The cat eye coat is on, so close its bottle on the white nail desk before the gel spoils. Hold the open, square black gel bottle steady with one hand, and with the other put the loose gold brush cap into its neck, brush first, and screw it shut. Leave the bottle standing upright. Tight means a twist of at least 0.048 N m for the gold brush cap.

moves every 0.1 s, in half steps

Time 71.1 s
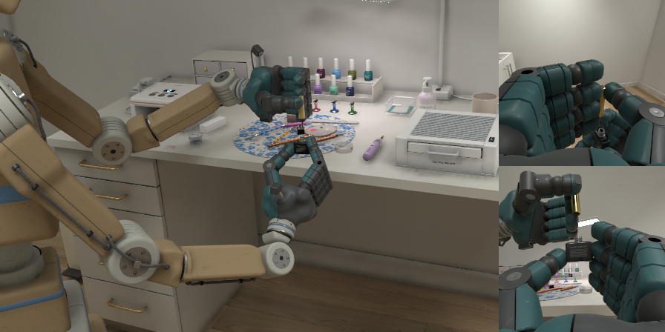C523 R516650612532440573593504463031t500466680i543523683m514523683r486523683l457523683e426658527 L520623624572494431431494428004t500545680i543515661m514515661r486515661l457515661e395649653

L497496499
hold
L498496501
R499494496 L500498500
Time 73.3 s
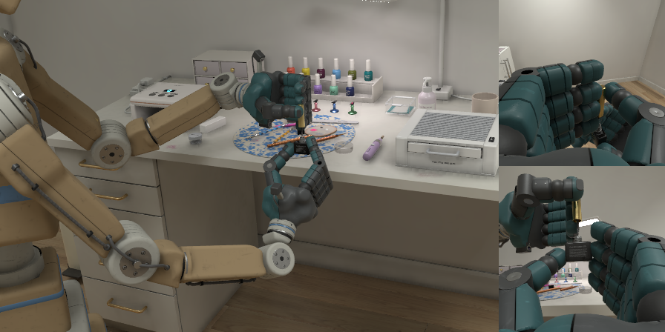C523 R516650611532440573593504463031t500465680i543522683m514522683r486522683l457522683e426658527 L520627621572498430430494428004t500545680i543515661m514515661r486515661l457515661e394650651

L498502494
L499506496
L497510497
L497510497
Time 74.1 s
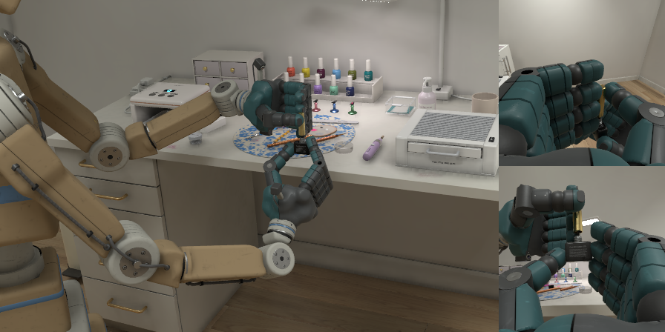C523 R516650611532440573593504463031t500465680i543522683m514522683r486522683l457522683e426658527 L520632620572498430430494428004t500545680i543515661m514515661r486515661l457515661e393651649

L499504498
hold
hold
hold
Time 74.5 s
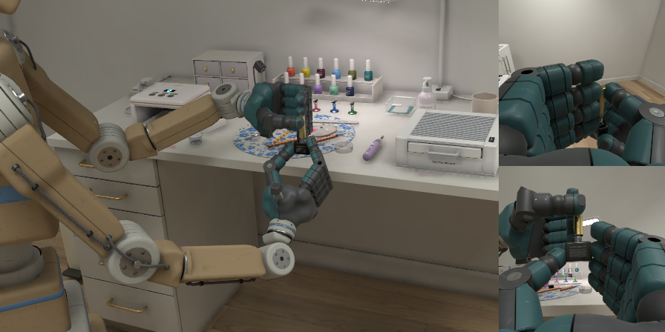C523 R516650611532440573593504463031t500465680i543522683m514522683r486522683l457522683e426658527 L520633620572498430430494428004t500545680i543515661m514515661r486515661l457515661e393652649

hold
Rt500517495m500490496 L496498499
hold
hold
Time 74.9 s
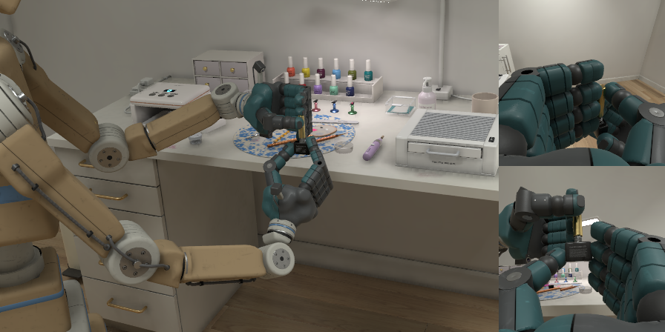C523 R516650611532440573593504463031t500465680i543522683m514522683r486522683l457522683e426658527 L520633620572498430430494428004t500545680i543515661m514515661r486515661l457515661e393652649

L497500497
hold
Li500499501m500499501r500499501l500499501
hold
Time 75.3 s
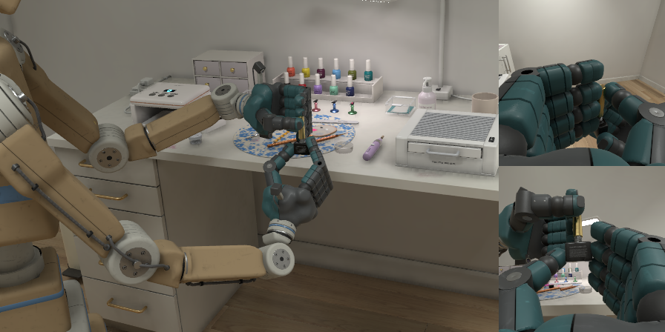C523 R516650611532440573593504463031t500466680i543522683m514522683r486522683l457522683e426658527 L520634620572498430430494428004t500544680i543515661m514514661r486515661l457515661e393652649

Li500498502m500498502r500498502l500498502
Lt500511500
Lt500514501
Li500502499m500502499r500502499l500502499
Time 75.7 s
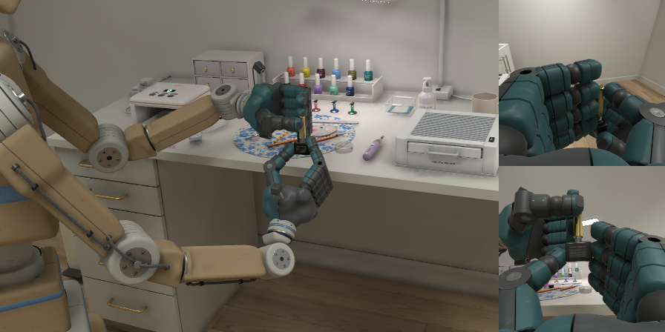C523 R516650611532440573593504463031t500466680i543522683m514522683r486522683l457522683e426658527 L520634620572499430430494428010t500548680i543512663m514512663r486512663l457512663e393652649

Lt500513500i500503498m500503498r500503498l500503498
Lt500504500i500504497m500504497r500504497l500504497
Lt500500499i500504496m500504496r500504496l500504496
Ll500502497
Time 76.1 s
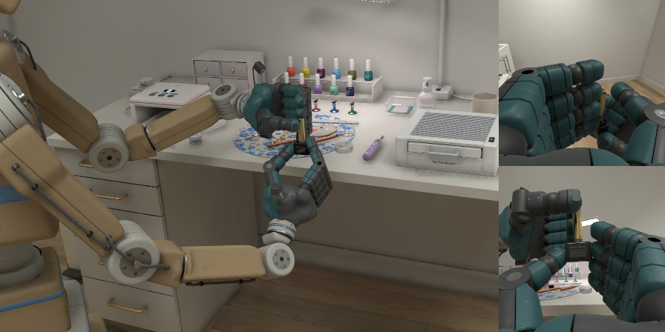C523 R516650611532440573593504463031t500466680i543522683m514522683r486522683l457522683e426658527 L520634620572498430430494428016t500557680i543515662m514515662r486515662l457515662e393652649

Li500500498m500501498r500500498
Li500498500m500498500r500498500l500498500
Lt500499500i500496502m500496502r500496502l500496502
Li500495504m500495504r500495504l500495504
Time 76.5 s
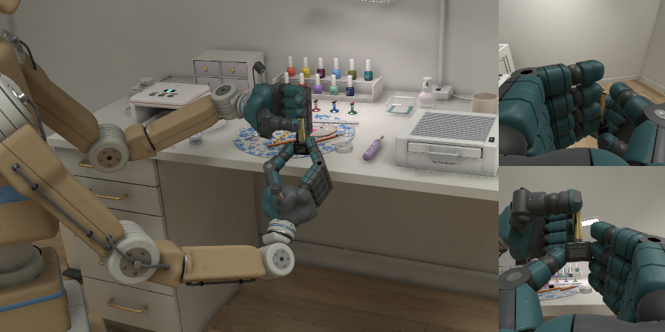C523 R516650611532440573593504463031t500466680i543522683m514522683r486522683l457522683e426658527 L520634620572498430430494428015t500555680i543514660m514514660r486514660l457514660e393652649

Li500496504m500496504r500496504l500496504
Li500498503m500498503r500498503l500498503
Li500501501m500501501r500501501l500501501
Li500503499m500503499r500503499l500503499
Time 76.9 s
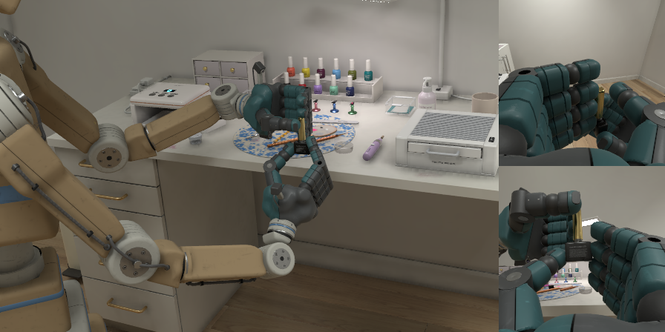C523 R516650611532440573593504463031t500466680i543522683m514522683r486522683l457522683e426658527 L520634620572499430430494428018t500555680i543511664m514511664r486511664l457511664e393652649

Li500505497m500505497r500505497l500505497
Li500506496m500506496r500506496l500506496
Li500505495m500505495r500505495l500505495
hold
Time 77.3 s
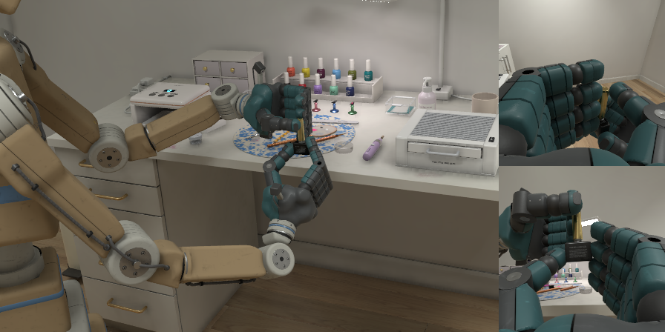C523 R516650611532439573593504463031t500466680i543522683m514522683r486522683l457522683e426658527 L520634620572499430430495428013t500555680i543516661m514516661r486516661l457516661e393652649

Li500501498m500501498r500501498l500501498
L497496497i500498500m500498500r500498500l500498500
Li500495503m500495503r500495503l500495503
Li500494504m500494504r500494504l500495504
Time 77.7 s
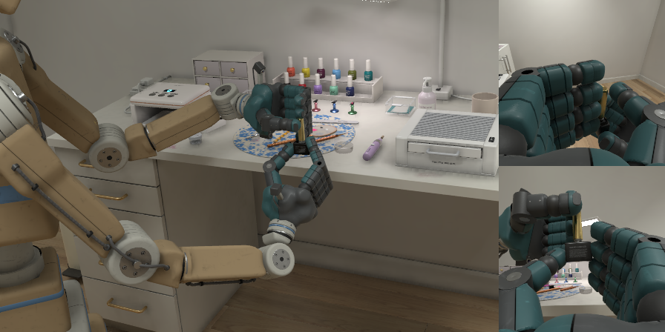C523 R516650611532439573593504463031t500466680i543522683m514522683r486522683l457522683e426658527 L520634620572499430430495428014t500555680i543515660m514515660r486515660l457515660e393652649

Li500494505m500494505r500494505l500494505
Li500497503m500497503r500497503l500497503
Li500501500m500501500r500501500l500501500
Li500503498m500503498r500503498l500503498
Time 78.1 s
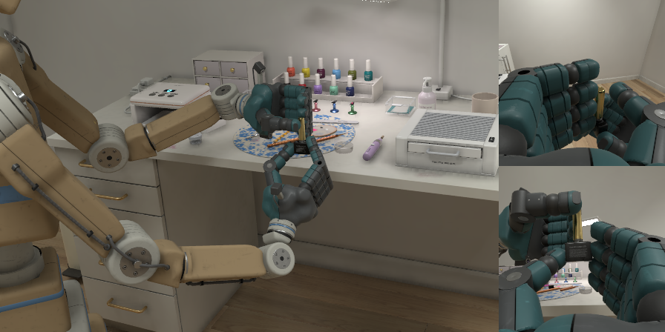C523 R516650611532440573593504463031t500466680i543522683m514522683r486522683l457522683e426658527 L520634620572498430430494428019t500555680i543510664m514510664r486510664l457510664e393652649

hold
Li500503498m500503498r500503498l500503498
Li500504498m500504498r500504498l500504498
L496494499t500496501i500464520m500464520r500464520l500468521
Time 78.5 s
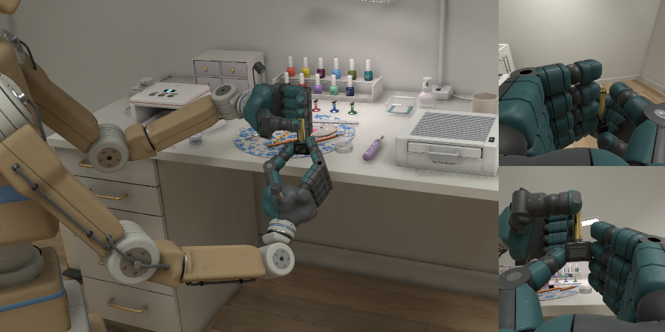C523 R516650611532440573593504463031t500466680i543522683m514522683r486522683l457522683e426658527 L520634620572498430430494428016t500555680i543513663m514513663r486513663l457513663e393652649

L491492505503500503500t500491500i500461521m500461521r500461521l500468521
L487488511509502508500t500488500
L484482514517504513500t500488500l500488506
L484476514523504520500t500488500l500496502
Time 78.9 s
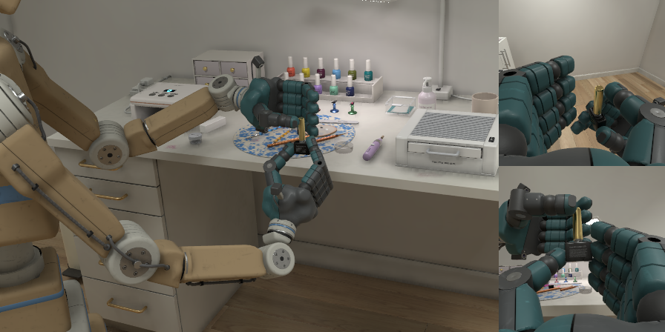C523 R516650611532440573593504463031t500466680i543522683m514522683r486522683l457522683e426658527 L518632622571507429430495429042t500546680i543478683m514478683r486478683l457478683e393650653

L487474511527504525500t500488500l500499501
R497496499 L492478507530504528500t500488500l500499500
R499498498 L498482501531504530500t500488500
R499500498 L502486493530504532500t500498499i500499500m500499500r500499500
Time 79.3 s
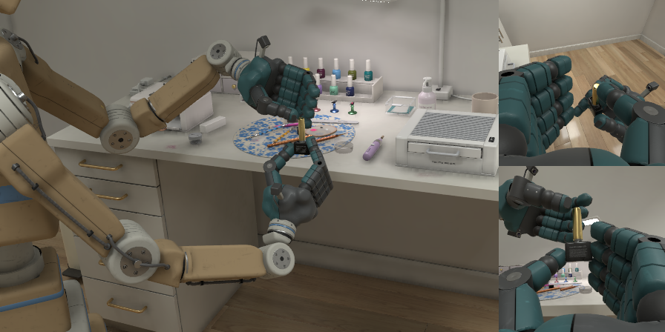C523 R516650611532440573593504463031t500466680i543522683m514522683r486522683l457522683e426658527 L516629624564536432429495430033t500535680i543475683m514475683r486475683l457475683e401642658

R501502497 L503490491527500535500t500498500i500499500m500499500r500499500l500499500
R502504499 L505492490523496539500t500499500
R502504499 L504494488522492541500t500494499i500501500m500501500r500501500l500501500
R502504499 L506494487522490541500t500498500i500499500m500499500r500499500l500499500
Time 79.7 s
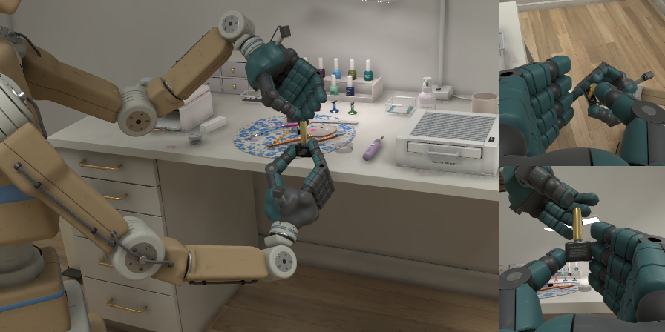C523 R517652612532440573593504463031t500466680i543522683m514522683r486522683l457522683e429656528 L517628623550565442433487427032t500532680i543475683m514475683r486475683l457475683e415629654

R499504498 L506496485520488542500i500501500m500501500r500501500l500501500
R499504498 L506494485520484540500t500495499i500502500m500502500r500502500l500502500
R500502500m500491497 L504494486522482539500t500499500i500501500m500501500r500501500l500501500
R498498501 L503492484523480539500t500495499i500502500m500502500r500502500l500502500
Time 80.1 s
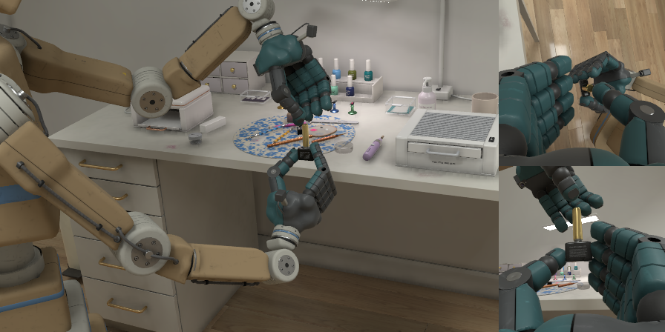C523 R518654612532439573593504463031t500466680i543522683m514522683r486522683l457522683e431655529 L519628620532585458447479418027t500529680i543476683m514476683r486476683l457476683e427615645

L501490483525478536500t500500501i500498500m500498500r500498500l500498500
L501490483524476534500
R496494499 L499490484526474533500
L497492486525474532500
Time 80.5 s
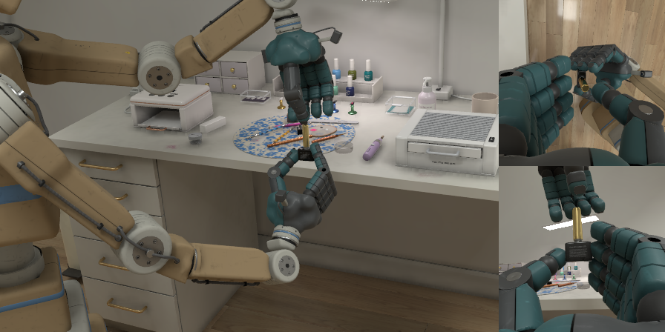C523 R518654612532439573593504463031t500466680i543522683m514522683r486522683l457522683e432654529 L519628618514596476466482408028t500529680i543475683m514475683r486475683l457475683e436596632

L494498489523470524500
L489506493516468518500
L488514496509470509500
L489518497503474503500
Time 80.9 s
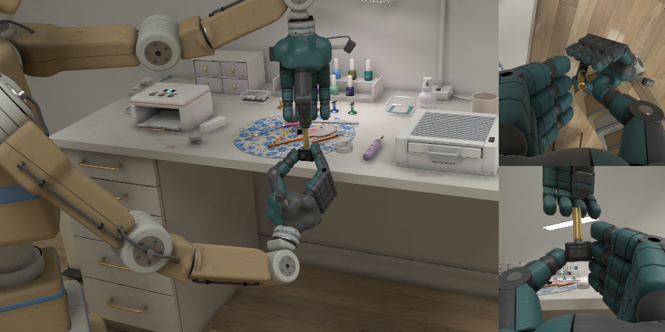C523 R518654612532439573593504463031t500466680i543522683m514522683r486522683l457522683e432654529 L519629616498600492493492401029t500529680i543474683m514474683r486474683l457474683e438582624

L491522499500482500500
L492520501499492498500
L491514499
L491508499500500500500
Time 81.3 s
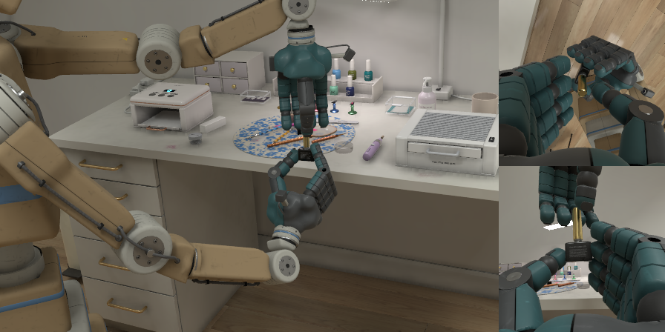C523 R518654612532440573593504463031t500466680i543522683m514522683r486522683l457522683e432654529 L518634615499600492502492400029t500529681i543474683m514474683r486474683l457474683e438587624

L491502499
hold
hold
Lt500499500
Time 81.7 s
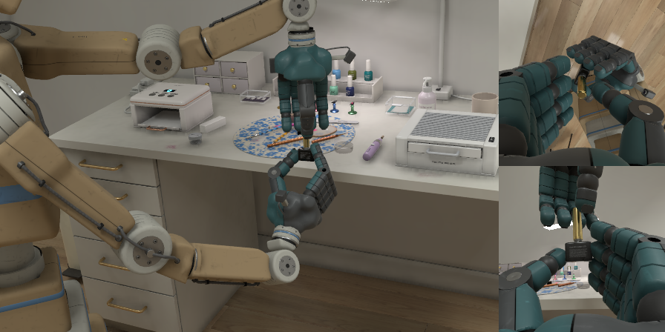C523 R518654612532440573593504463031t500466680i543522683m514522683r486522683l457522683e432654529 L518635615498600492502492400029t500529681i543474683m514474683r486474683l457474683e438587624

L490496501t500495500i500504500m500504500r500504500l500504500
L488498502
L488498502t500495500i500504500m500504500r500504500l500504500
Lt500495500i500504500m500504500r500504500l500504500
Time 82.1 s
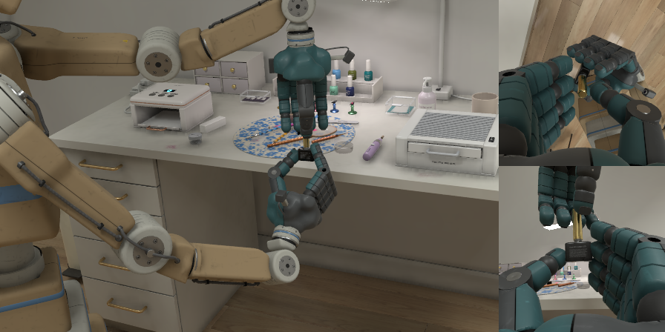C523 R518654612532439573593504463031t500466680i543522683m514522683r486522683l457522683e432654529 L518635615499600492502492400022t500525680i543478683m514478683r486478683l457478683e438589624

Lt500495500i500504500m500504500r500504500l500504500
L491496499t500495500i500504500m500504500r500504500l500504500
Lt500495500i500504500m500504500r500504500l500504500
Lt500495500i500504500m500504500r500504500l500504500
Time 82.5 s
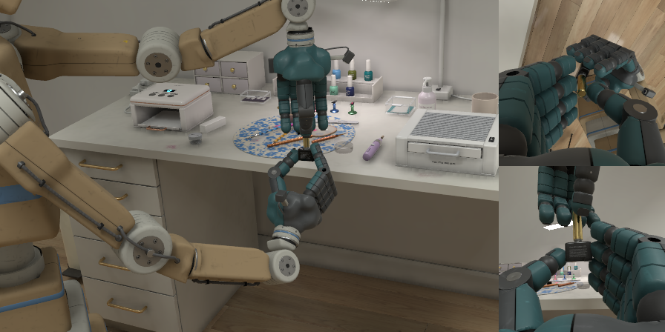C523 R518654612532439573593504463031t500466680i543522683m514522683r486522683l457522683e432654529 L518635615499600492502492400014t500521680i543481683m514481683r486481683l457481683e438589624

Lt500495500i500504500m500504500r500504500l500504500
Lt500498500i500504500m500504500r500504500l500504500
Lt500501500i500504500m500504500r500504500l500504500
L492498501500504500500i500504500m500501500r500504500l500504500
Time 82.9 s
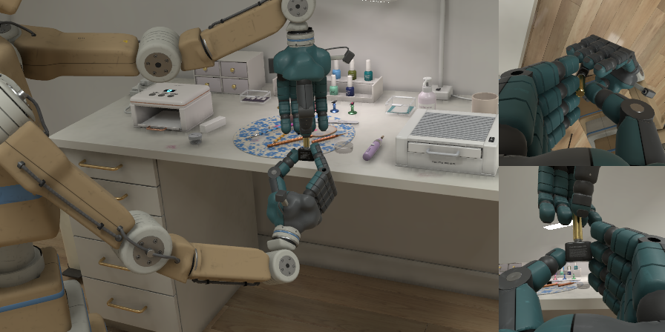C523 R518654612532440573593504463031t500466680i543522683m514522683r486522683l457522683e432654529 L518635615499600492502492400006t500518681i543486683m514486683r486486683l457486683e438589624

L492498501499524498500i500505500m500499500r500505500l500505500
L492496501499550496500i500505500r500505500l500505500
L492498501500574494500
L492498501499590492500t500495498i500501499m500500499r500501499l500501499
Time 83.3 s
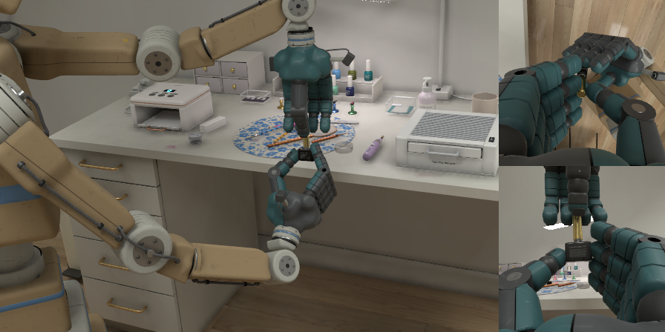C523 R518654612532439573593504463031t500466680i543522683m514522683r486522683l457522683e432654529 L518635615499600492467492406005t500520681i543489684m514489684r486489684l457489684e438588624

L492498501499598492500t500490496i500502499m500501499r500501499l500502499
L492496501499600492500t500487494i500503498m500503498r500503498l500503498
L491496499499600492500t500488496
L493496498499598492500
